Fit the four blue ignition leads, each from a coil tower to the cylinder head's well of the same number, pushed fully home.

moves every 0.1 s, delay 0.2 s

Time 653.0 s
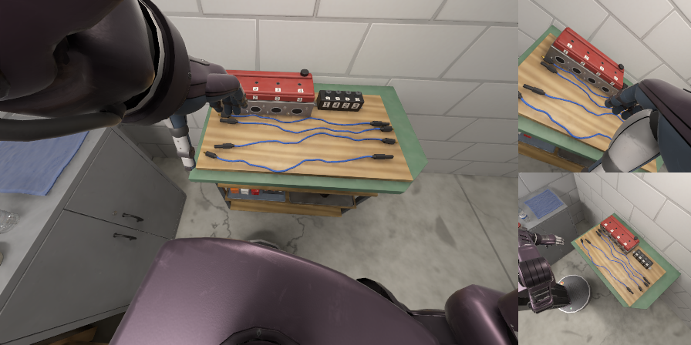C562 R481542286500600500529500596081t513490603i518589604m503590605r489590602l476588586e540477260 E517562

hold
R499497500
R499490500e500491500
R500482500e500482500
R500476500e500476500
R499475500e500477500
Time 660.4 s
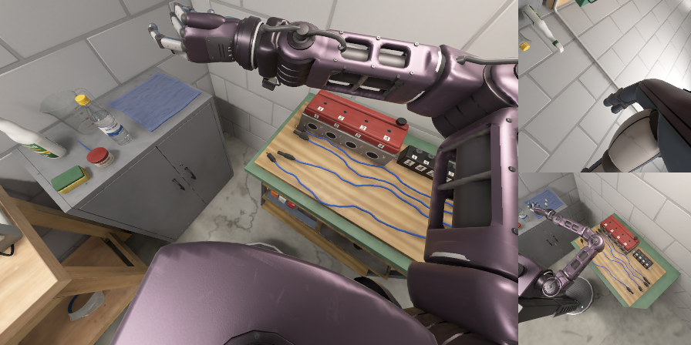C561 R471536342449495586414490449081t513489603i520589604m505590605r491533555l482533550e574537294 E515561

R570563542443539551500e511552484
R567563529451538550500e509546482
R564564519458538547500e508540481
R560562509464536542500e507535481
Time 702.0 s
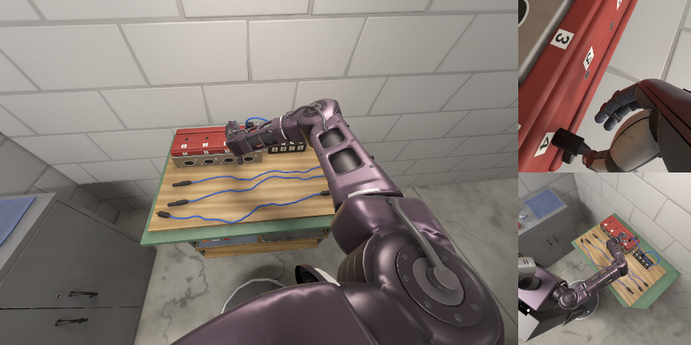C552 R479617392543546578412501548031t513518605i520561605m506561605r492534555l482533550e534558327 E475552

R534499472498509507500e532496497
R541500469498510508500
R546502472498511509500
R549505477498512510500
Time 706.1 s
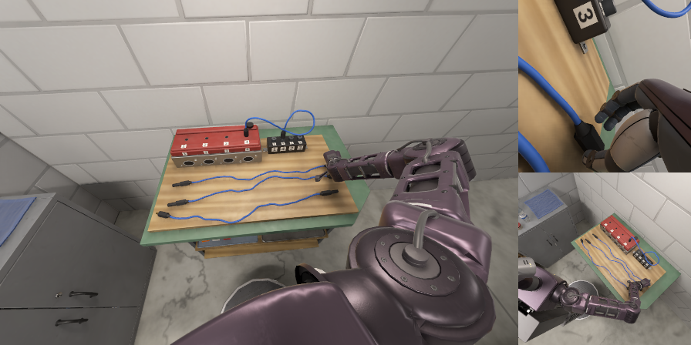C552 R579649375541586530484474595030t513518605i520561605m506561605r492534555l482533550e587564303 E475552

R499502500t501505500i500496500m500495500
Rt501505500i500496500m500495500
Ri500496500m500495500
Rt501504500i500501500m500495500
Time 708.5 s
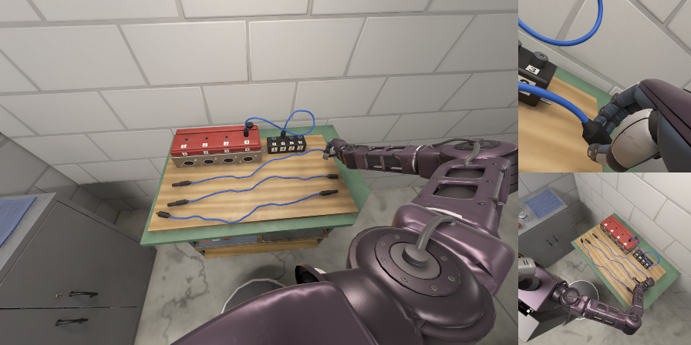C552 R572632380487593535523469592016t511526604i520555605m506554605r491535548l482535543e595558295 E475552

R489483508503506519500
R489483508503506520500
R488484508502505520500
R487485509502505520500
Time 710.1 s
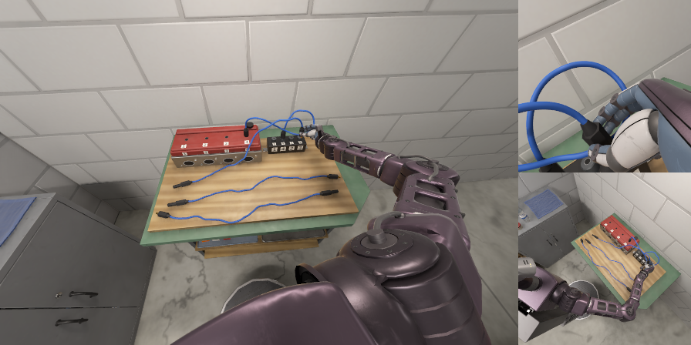C552 R545621399429544556563502578016t511526604i520554605m506554605r491536547l482535543e586577299 E475552

hold
hold
hold
R498500499
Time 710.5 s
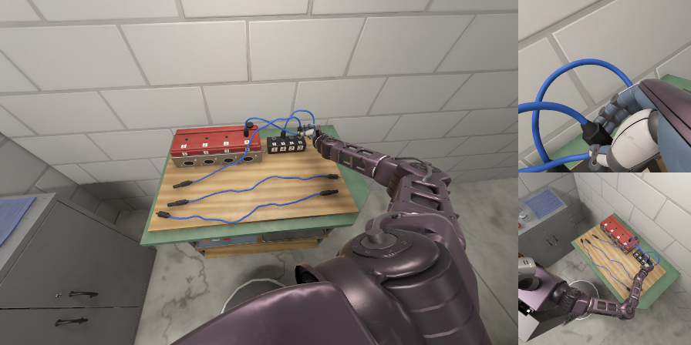C552 R544621400429542557563503577016t510526604i519554605m505554605r491536547l482535543e585578300 E475552

R496502499501500502500
R494505499502500504500
R492509499503500506500
R490511500503500507500
R491509504502501506500
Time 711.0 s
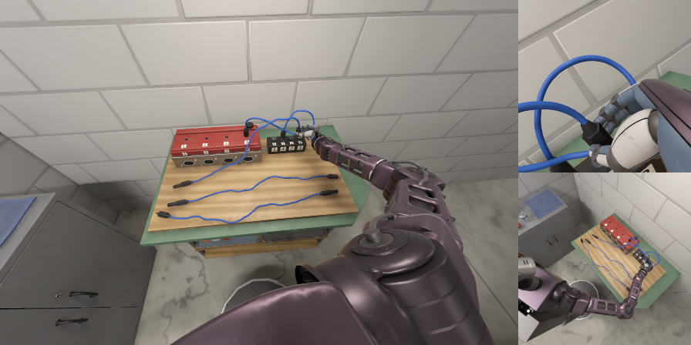C552 R543622400428539557563504577016t510526604i519554605m505554605r491536547l482535543e584581299 E475552

R492505508501501504500
R493501511
R493500511e486507507
R495499510
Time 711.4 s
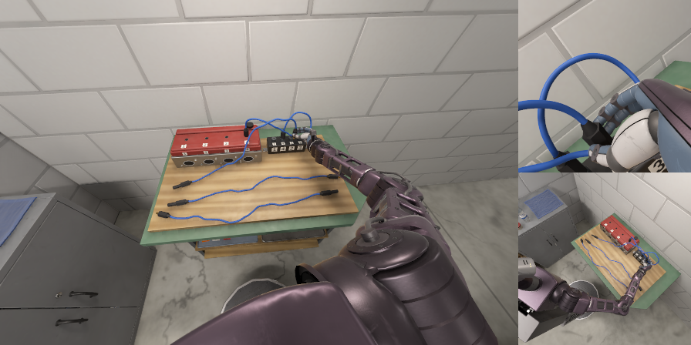C552 R540626402426532559563506577016t510526604i519554605m505554605r491536547l482535543e578590298 E475552

R496499507
hold
hold
R499499499
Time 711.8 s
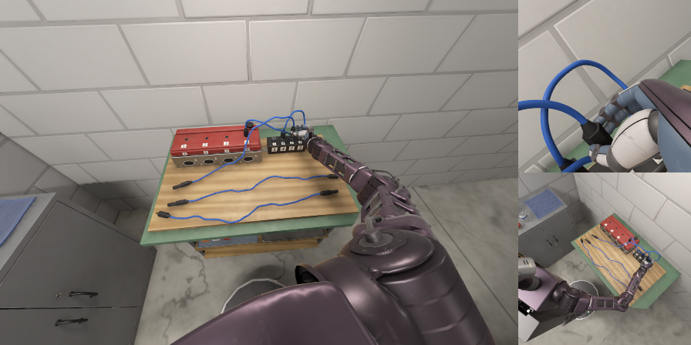C552 R538625406426532559563506577016t510526604i520554605m505554605r491536547l482535543e574591301 E475552

hold
hold
hold
hold
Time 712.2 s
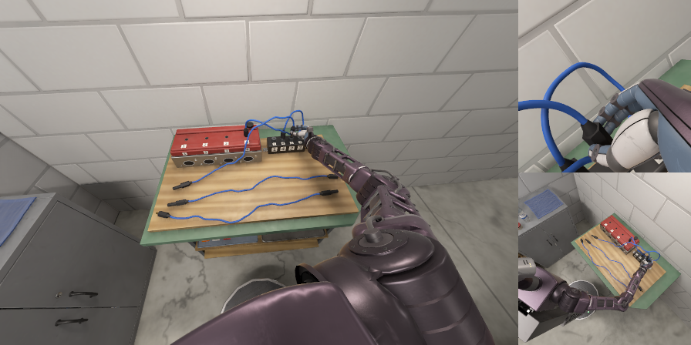C552 R538625406426532559563506577016t510526604i520554605m505554605r491536547l482535543e573591301 E475552

hold
hold
hold
hold
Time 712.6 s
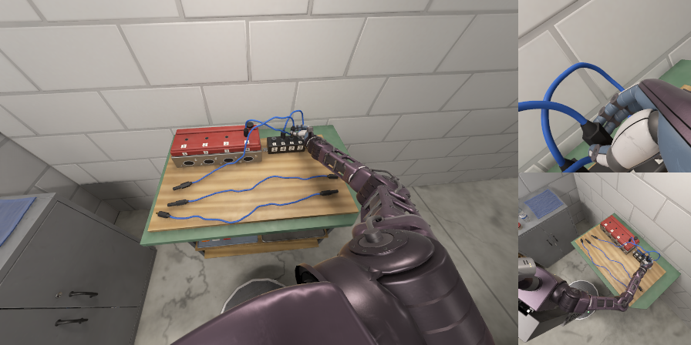C552 R538625406426532559563506577016t510526604i519554605m505554605r491536547l482535543e573591301 E475552

hold
hold
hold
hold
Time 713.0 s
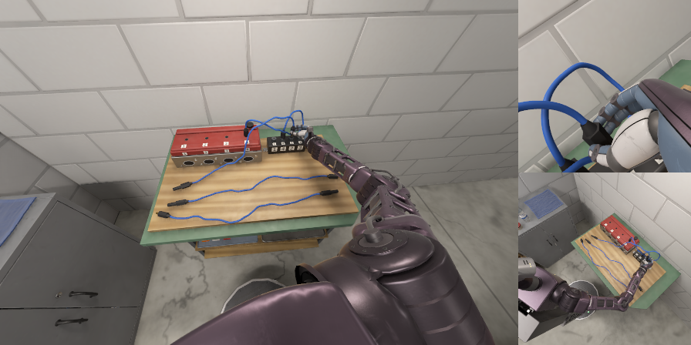C552 R538625406426532559563506577016t510526604i519554605m505554605r491536547l482535543e573591301 E475552

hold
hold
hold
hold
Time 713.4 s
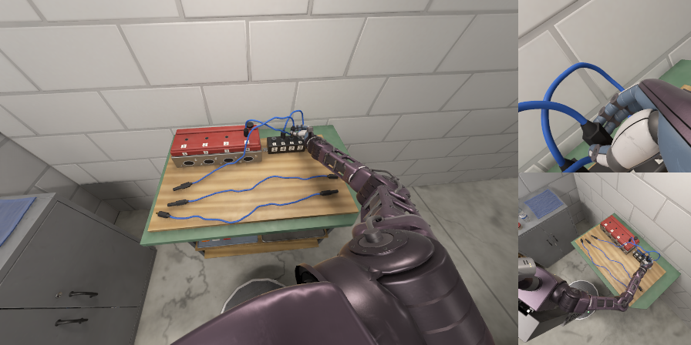C552 R538625406426532559563506577016t510526604i519554605m505554605r491536547l482535543e573591301 E475552

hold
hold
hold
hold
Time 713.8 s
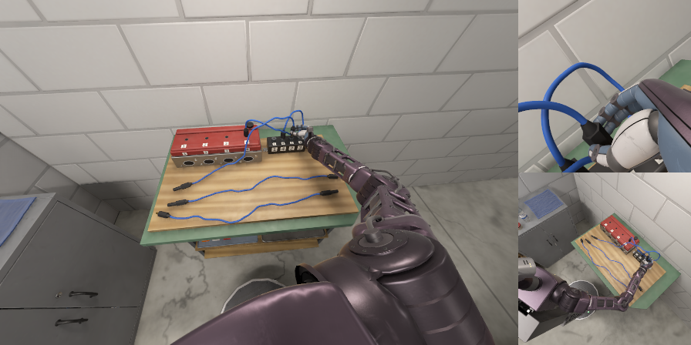C552 R538625406426532559563506577016t510526604i519554605m505554605r491536547l482535543e573591301 E475552

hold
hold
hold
R500497501
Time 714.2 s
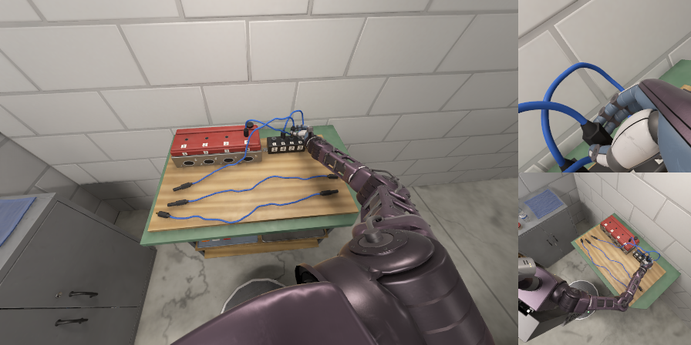C552 R538625406426532559563506577016t510526604i519554605m505554605r491536547l482535543e573591301 E475552

R501495503501500500500
R502492505
R503490506
R503490505
R502492504
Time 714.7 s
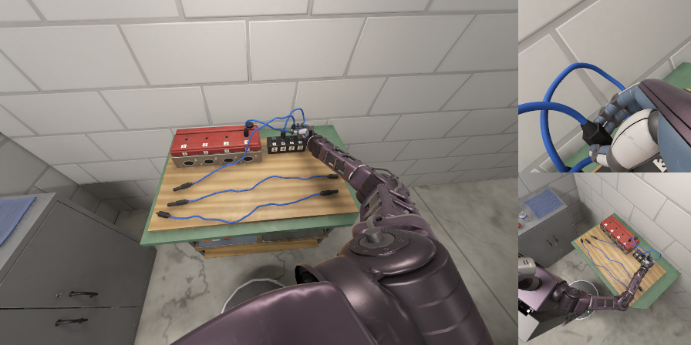C552 R539623408426532559563506577016t510526604i519554605m505554605r491536547l482535543e573590302 E475552

hold
hold
hold
hold
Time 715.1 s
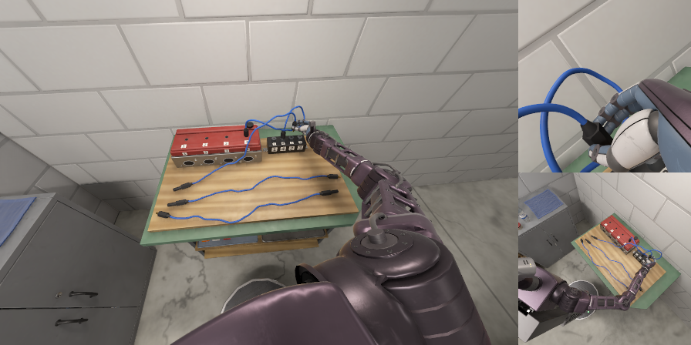C552 R539621409426532559563506577016t510526604i519554605m505554605r491536547l482535543e573588303 E475552

hold
hold
hold
hold
hold
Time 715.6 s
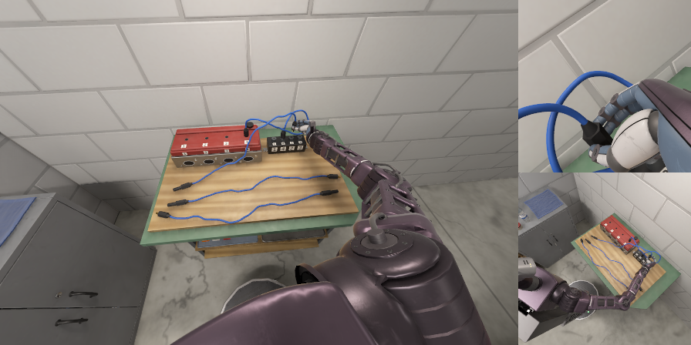C552 R539621409426532559563506577016t510526604i520554605m505554605r491536547l482535543e573588303 E475552

hold
hold
hold
hold
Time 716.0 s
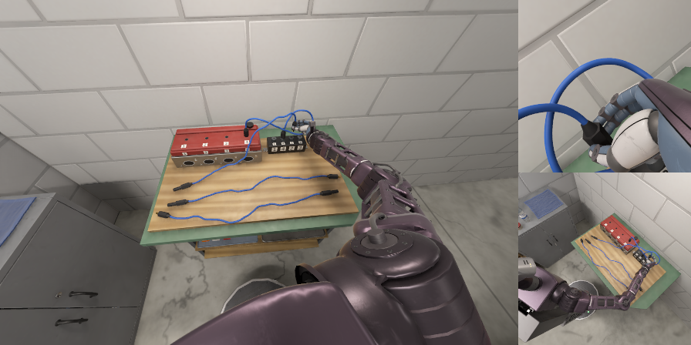C552 R539621409426532559563506577016t510526604i520554605m505554605r491536547l482535543e573588303 E475552

hold
R499502499
R499505498
R498509498499499499500
R498509497
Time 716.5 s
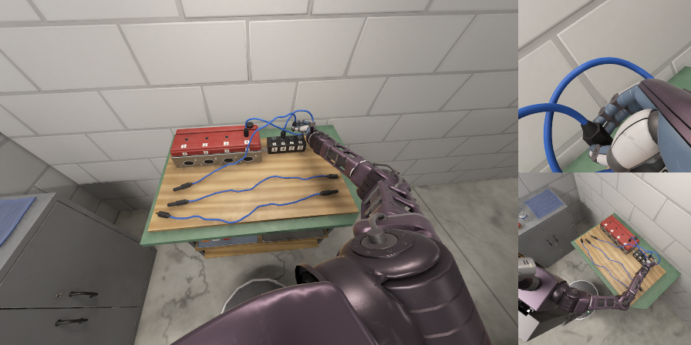C552 R539622409426532559563506577016t510526604i520554605m505554605r491536547l482535543e573588303 E475552

R497507495
R497504492
R496501492
R497499493e502506494
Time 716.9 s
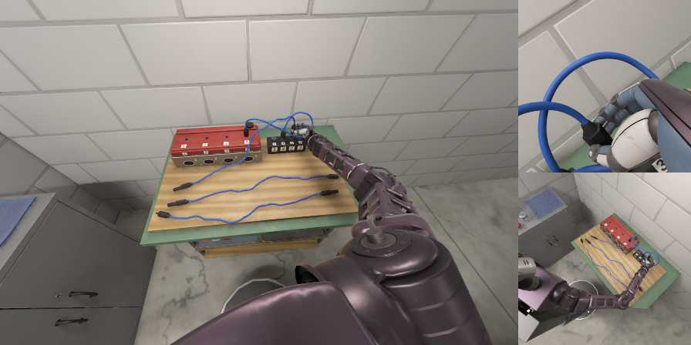C552 R539626408425533558563506578016t510526604i520554605m505554605r491536547l482535543e572590303 E475552

R498500495
R498501497
R499503499
R499504499
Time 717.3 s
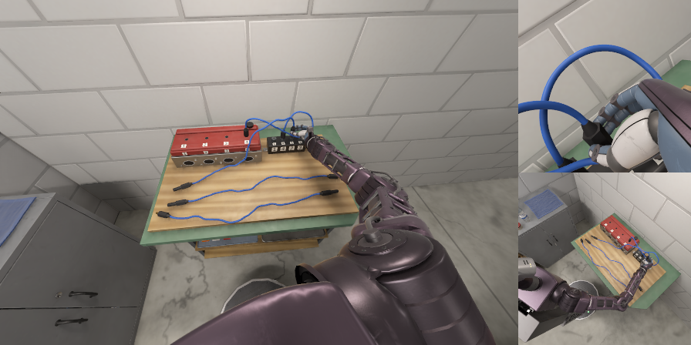C552 R538626406425533558563506578016t510526604i520554605m505554605r491536547l482535543e573592300 E475552

R499504499
R499503499
hold
hold
